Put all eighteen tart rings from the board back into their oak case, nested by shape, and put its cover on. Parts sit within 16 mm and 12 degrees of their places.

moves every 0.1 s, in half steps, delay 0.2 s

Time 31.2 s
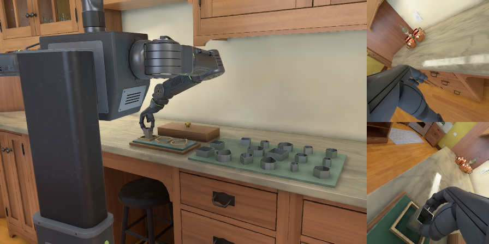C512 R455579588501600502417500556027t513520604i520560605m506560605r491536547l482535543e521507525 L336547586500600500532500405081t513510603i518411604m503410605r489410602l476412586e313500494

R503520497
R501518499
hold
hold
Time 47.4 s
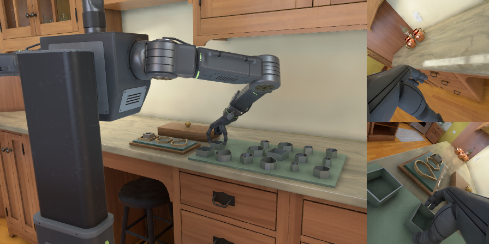C512 R531588554500600500418500557050t513508605i520570605m506570605r492534556l482533550e557512476 L337547586500600500532500405081t513510603i518411604m503410605r489410602l476412586e313500494

Rt501519497i499493499m499493498r500500497l501500498
Rt502524495i499488498m499489497
Rl501500498
Rt502524495i499486498m500487497r500500498l500500498
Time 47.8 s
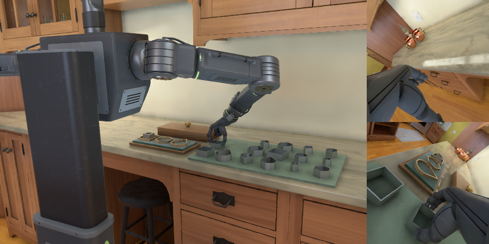C512 R531588554500600500418500557043t513512604i520567605m505567605r492534555l482533550e557513476 L336547585500600500532500405081t513510603i518411604m503410605r489410602l476412586e313500494

Rr500500498l500500498
R499500499r500500498l500500498
R499500499t502524494r500500498l500500498
hold
Rr500500498l500501498
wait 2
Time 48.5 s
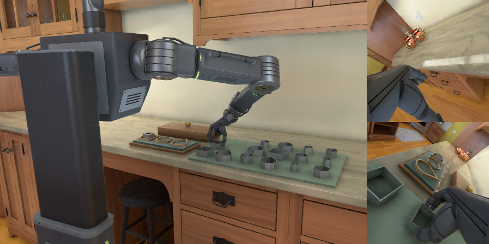C512 R531588554500600500418500557041t513512604i520565605m505566605r492533549l482533544e557513476 L337547585500600500532500405081t513510603i518411604m503410605r489410602l476412586e313500494

R499476499r499501499l500501499
R494452500
R478426509
R451418517e502458513
R418432533r500501499e494462536
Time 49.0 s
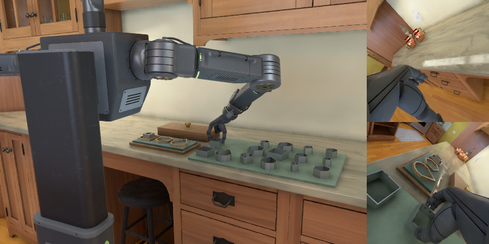C512 R531584554500600500418500557041t513513604i520566605m505566605r491534548l482534543e557512476 L337547586500600500532500405081t513510603i518411604m503410605r489410602l476412586e313500494

R394456544e484474561
R377480550e475486577
R372490553e468488585
R369496553e460492591
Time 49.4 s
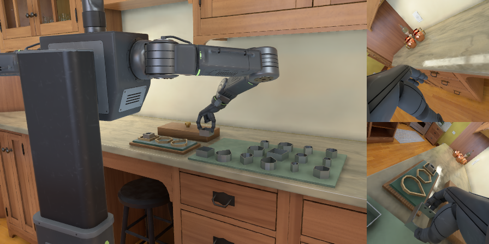C512 R520575559501600500418500557041t513513604i520566605m505566605r491535547l482535543e557506480 L337547585500600500532500405081t513510603i518411604m503410605r489410602l476412586e313499494

R369498553e450490598
R369498550
R370498552
R370498552
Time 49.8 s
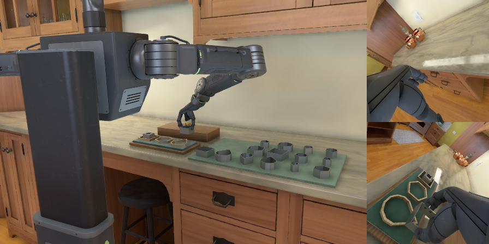C512 R500574568501600499418501557040t513513604i520566605m505566605r491535547l482535543e551504495 L337547586500600500532500405081t513510603i518411604m503410605r489410602l476412586e313499494

R371498555e419498591
R372498553501498501500e411494587 Le497498503
R376500552e407498580
R391504544e415504566 Le497504503
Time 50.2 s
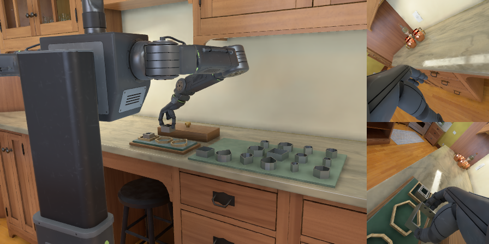C512 R476574579500600499418501557040t513513604i520566605m505566605r491535547l482535543e540503510 L336547586500600500532500405081t513510603i518411604m503410605r489410602l476412586e313500494

R409506536503500500500e426510551
R437514524
R460516514
R480514506
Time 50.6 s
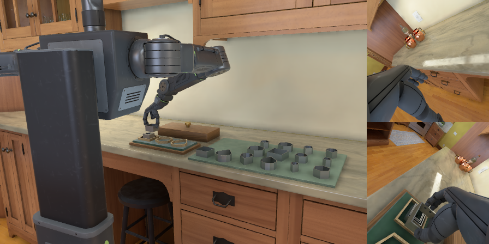C512 R459575586501600499417501556040t513513604i520566605m505566605r491535547l482535543e526503522 L336547586500600500532500405081t513510603i518411604m503410605r489410602l476412586e313499494

hold
R497502497
hold
hold
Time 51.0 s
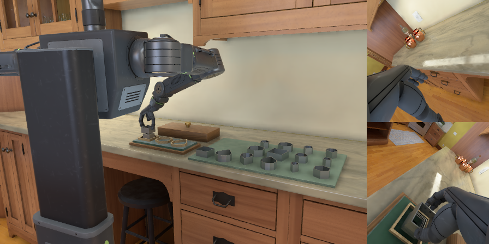C512 R455577588500600500417500556040t513513604i520566605m505566605r491535547l482535543e521505525 L336547586500600500532500405081t513510603i518411604m503410605r489410602l476412586e313499494

R500498497
R501500499
R501504499
R504508498
R503512497
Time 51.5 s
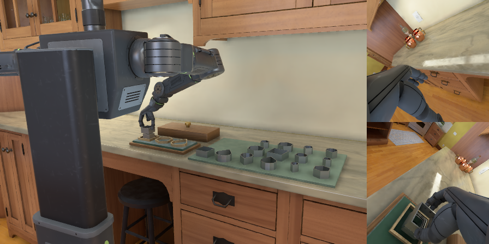C512 R455577588500600500417500556040t513513604i520566605m505566605r491535547l482535543e521506525 L336547586500600500532500405081t513510603i518411604m503410605r489410602l476412586e313499494

R503514497t501525495m500489498r500501499l500501500
R500518497
R500522497
R500524497
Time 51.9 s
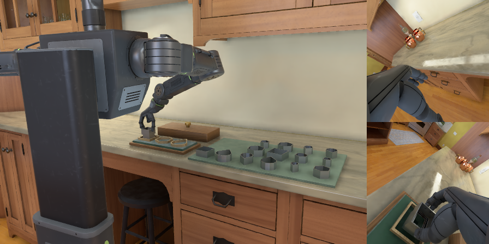C512 R455579588500600500417500556041t513513604i520566605m506566605r491535547l482535543e521507525 L336547586500600500532500405081t513510603i518411604m503410605r489410602l476412586e313499494

R500524497
R501520499
R501514499
hold
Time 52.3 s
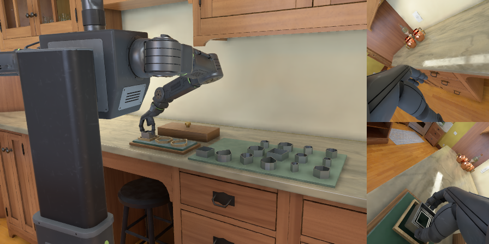C512 R455584588500600500417500556041t512513605i520566605m506566605r492536547l482536543e520510525 L336547586500600500532500405081t513510603i518411604m503410605r489410602l476412586e313499494

R500502497
hold
hold
Rt502519496i499490498m499491498
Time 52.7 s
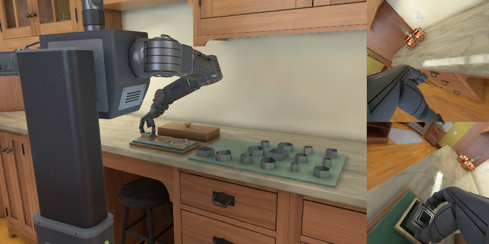C512 R455585588500600500417500556041t512513605i520566605m506566605r492536547l482536543e519511525 L336547586500600500532500405081t513510603i518411604m503410605r489410602l476412586e313499494

Rt501506499i500497499m500497499
R501500496t500499500i500501500m500501500
Rt500499500i500501500
Rt500499500i500502500m500502500
Rt500498500i500502500m500502500
Rt500494500i500506500m500506500r500499501l500499501
Rt500494500i500506500m500506500l500500502
Ri500504500m500503500r500500504l500499503
Rt501499500i500501500r500499504l501498505
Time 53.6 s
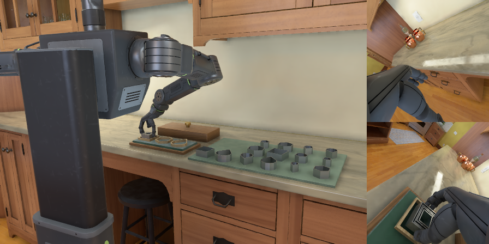C512 R455585588500600500417500556049t512509605i520570605m506570605r492536547l481535543e520511525 L336547586500600500532500405081t513510603i518411604m503410605r489410602l476412586e313499494

Rr500499506l501499503
Rl500500502
R501492499r500500504l500500501
R504472496r500500502l500500501
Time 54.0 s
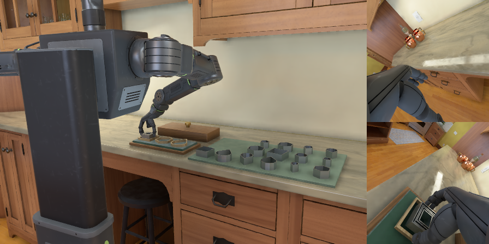C512 R455585588500600500417500556056t512505605i520573605m506573605r492534552l482533548e520511525 L336547586500600500532500405081t513510603i518411604m503410605r489410602l476412586e313499494

R511454488t500497500i500503500m500503500
R537450466500502500500t500494500i500506500m500506500l500500501e547454478
R567460439t500495500i500505500e576450456
R591476416499504501500e592454438
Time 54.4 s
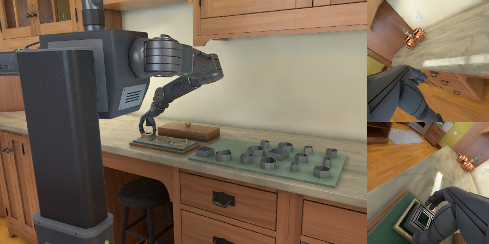C512 R455582588501600500417500556056t513505605i520574605m506573605r492534555l482534549e521509524 L336547586500600500532500405081t513510603i518411604m503410605r489410602l476412586e313499494

R604488405499504501500
R608496401499504501500
R609500399l501499500
R608500398497504500500e585488393
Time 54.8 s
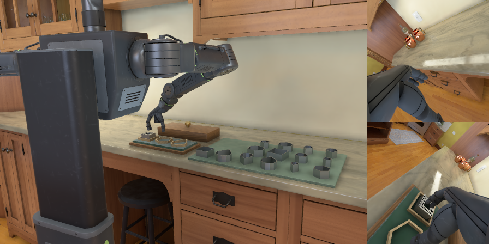C512 R468577577500600501419500558066t513500605i520579605m506579605r492534555l482534549e534502516 L336547586501600500532500405081t513510603i518411604m503410605r489410602l476412586e313499494

R608500398e578486389
R608502398497504500500l500500501
R609504399
R608508401500504500500
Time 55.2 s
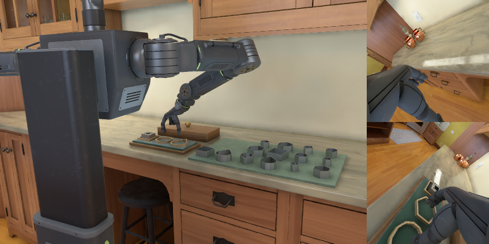C512 R485577561500600501420500560067t513500605i520579605m506579605r492534555l482533549e548499499 L336547586500600500532500405081t513510603i518411604m503410605r489410602l476412586e313499494

R607514402e541508367
R598520408e529510377
R589524419497502500500e518510395
R571524435
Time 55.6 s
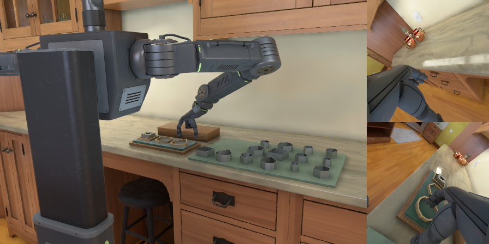C512 R502578546500600501421499561067t513500605i520579605m506579605r492534555l482533550e558500477 L336547585501600500532500405081t513510603i518411604m503410605r489410602l476412586e313499494

R551520454
R529512472
hold
hold
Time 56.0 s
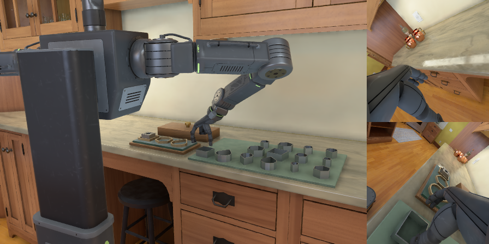C512 R515582534500600500422499562067t513500605i520579605m506579605r492534555l482533550e560502462 L337547585500600500532500405081t513510603i518411604m503410605r489410602l476412586e313499494

hold
hold
R503510497
R504522498
R504528498
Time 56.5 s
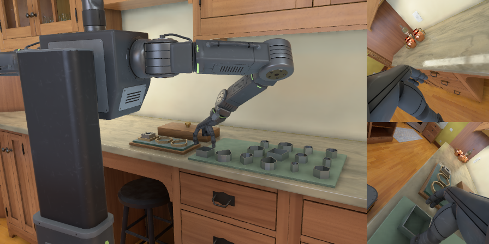C512 R516582533500600500422500562067t513500605i520579605m506579605r492534555l482533550e560502461 L337547585500600500532500405081t513510603i518411604m503410605r489410602l476412586e313499494

R501528499t500502500i500497500m500497500
R501522499t500508500i500491500m500492500
R500516497t500511500i500488500m500488500
R500508497t500511500i500490500m500489500
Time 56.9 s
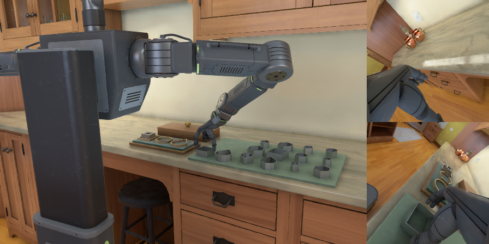C512 R517586533500600500421500562067t513500605i520579605m506579605r492534555l482533550e560504462 L337547585500600500532500405081t513510603i518411604m503410605r489410602l476412586e313499494

Rt500503500i500501500m500495500
Rt500504500i500498500m499498500
Rt501514499i499493500m499494499r500500498l500500498
Rt502523497i499488499m499490498l501500498
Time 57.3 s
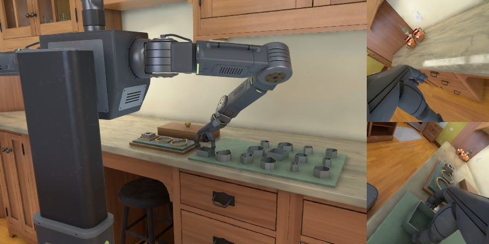C512 R517588533500600500422500562049t513508605i520569606m505569606r492534554l482533549e560505462 L336547585500600500532500405081t513510603i518411604m503410605r489410602l476412586e313499494

Rt502524496i499488499m500488497r500500497
R500488497t502525496i499486498m500487497l501500498
R500466497r500500498
R490440507m500487497r500500498l500500498
R471420522t501525495r500500498l500500498e501464514
R447422543
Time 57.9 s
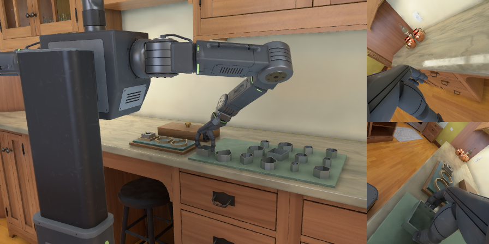C512 R517586533500600500421500562048t513508605i520568605m505569605r492534552l483533547e560504462 L337547586500600500532500405081t513510603i518411604m503410605r489410602l476412586e313499494

R423444565500498500500i499487498r500500498l500500498
R407468580500496500500
R397486588500496500500
R393494589r500501498l500501499e457492638
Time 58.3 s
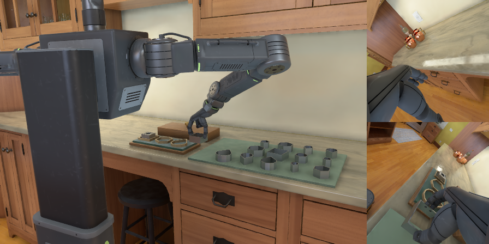C512 R510575539500600500421500562047t512508604i520568605m506569605r492534550l482533545e560499467 L337546585500600500532500405081t513510603i518411604m503410605r489410602l476412586e313499494

R392496591501496501500e445490637
R390498589e437496630
R392498591503496500500e431506622
R393498589503496500500e424510612
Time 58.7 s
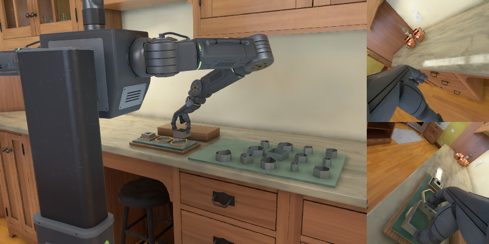C512 R492574555500600499420501560047t512508604i520568605m506569605r492534548l482534544e554497489 L337547586500600500532500405081t513510603i518411604m503410605r489410602l476412586e313498494

R393498589503496500500t502525495r499501499l500501499e415512607
R393498589501496501500e412518595
R396498589e406522587
R404500580501496501500e410526574 Le499498501
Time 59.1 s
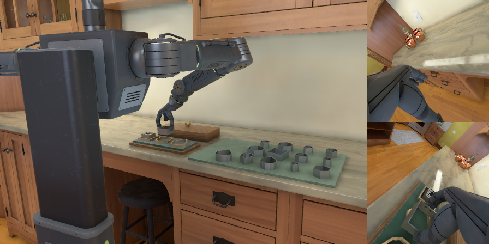C512 R474574570501600499418501558047t512508604i520568605m506569605r492535547l482535543e542498508 L336547586500600500532500405081t513510603i518411604m503410605r489410602l476412586e313499494

R418504568e417528560
R437512551e432528544
R459516536
R477518519
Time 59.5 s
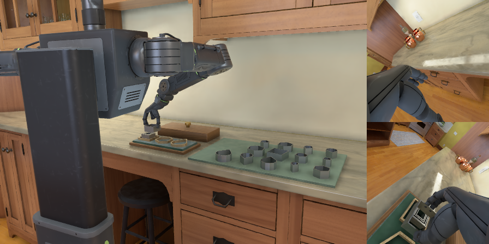C512 R459574584500600499417501556047t512508604i520568605m506569605r491535547l482535543e528502521 L336547586500600500532500405081t513510603i518411604m503410605r489410602l476412586e313498494

hold
hold
hold
hold
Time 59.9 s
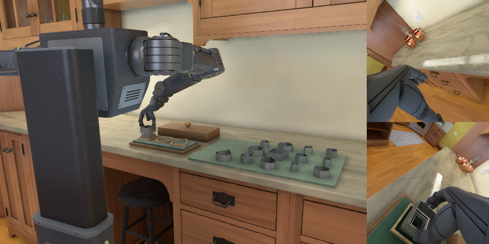C512 R455577587500600499417501556047t512508604i520568605m506569605r491535547l482535543e521505524 L336547586500600500532500405081t513510603i518411604m503410605r489410602l476412586e313498494

hold
Rt503525496r500501500
hold
R503498497
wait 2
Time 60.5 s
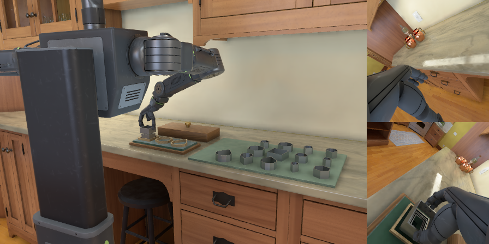C512 R455577588500600499417500556048t513508604i520568605m506568605r491536547l482535543e521505525 L336547586500600500532500405081t513510603i518411604m503410605r489410602l476412586e313498494

hold
R500500500503498500500
R500504503504496498500
R500510503
R500514500
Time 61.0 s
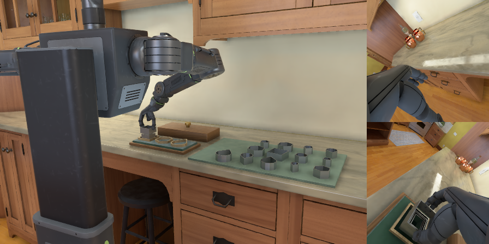C512 R455577588500600500417500556048t513508604i520568605m506568605r491536547l482535543e521505524 L336547586500600500532500405081t513510603i518411604m503410605r489410602l476412586e313498494

R500518497
R501520496500502500500
R501522496500504500500
R503524497
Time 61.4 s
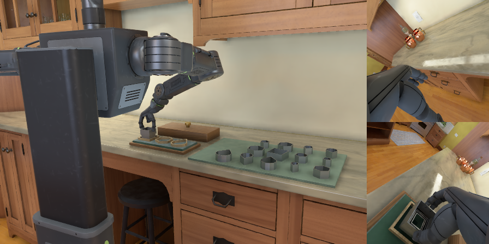C512 R455579588501600501416500555048t513508604i520568605m506568605r491536547l482535543e520507525 L336547586500600500532500405081t513510603i518411604m503410605r489410602l476412586e313498494

R501522496
R501518496
R500510497
hold
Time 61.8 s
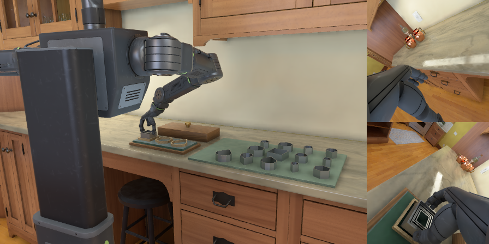C512 R455584588501600501417500556048t513508604i520568605m506568605r491536547l482535543e520510525 L336547586500600500532500405081t513510603i518411604m503410605r489410602l476412586e313498494

Rt501526495
hold
hold
R501500496t500513499i499494500m500494499
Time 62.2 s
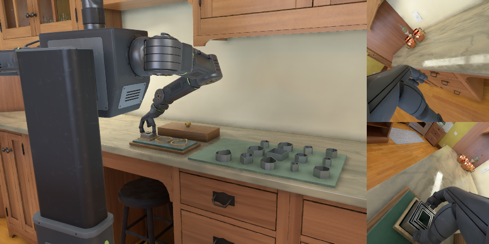C512 R455585588501600501417500556047t513508604i520568605m506568605r491536547l482535543e519511525 L336547586500600500532500405081t513510603i518411604m503410605r489410602l476412586e313498494

Rt501500500i500499500m500499500
Rt500499500i500501500m500501500
Rt500499500i500502500m500502500
Rt500499500i500502500m500502500
Rt500498500i500503500m500503500
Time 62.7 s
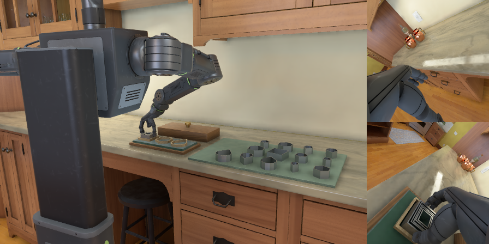C512 R455585588501600501417500556051t513506604i520569605m506569605r491536547l482535543e519511525 L336547586500600500532500405081t513510603i518411604m503410605r489410602l476412586e313498494

Rt500494500i500506500m500506500r500499503l500499503
R501500499t500496500
Rr500498506l501498505
Rr500500503l500500503
R500498497t500501500r500500503
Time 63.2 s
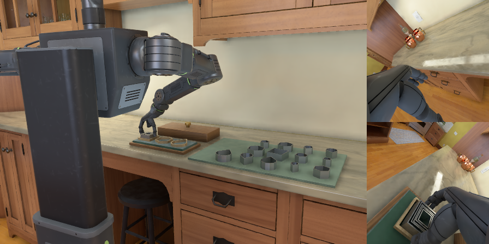C512 R455585588501600501417500556061t513501604i520575606m506575605r491535549l481534545e519511525 L336547586500600500532500405081t513510603i518411604m503410605r489410602l476412586e313498494

R500496497r500500502l500500501
R501482496l500500501
R505460494499502501500
R530450482499512501500t500495500i500506500m499506500r500500501l501500501e532450489
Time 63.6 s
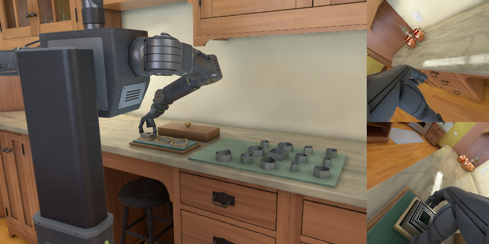C512 R455585588501600501417500556062t513502604i520576605m506576605r491535553l481534548e519511525 L336547586500600500532500405081t513510603i518411604m503410605r489410602l476412586e313498494

R566454463499526501500t500494500r500500501e560430471 Le497500503
R603470445500540500500
R620484432499548501500m500502500
R629492426499550501500l500499501
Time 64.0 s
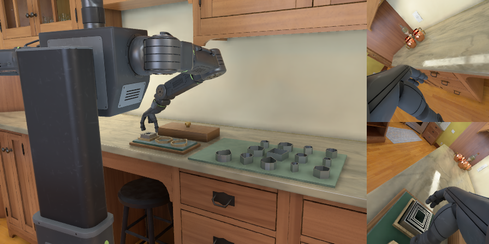C512 R459579586501600501421500561070t513498604i520581606m505581605r491534555l482534549e524504523 L336547586501600500532500405081t513510603i518411604m503410605r489410602l476412586e313497494

R630496424499552501500
R630500424499552501500
R630500427500554500500
R630500427500554500500
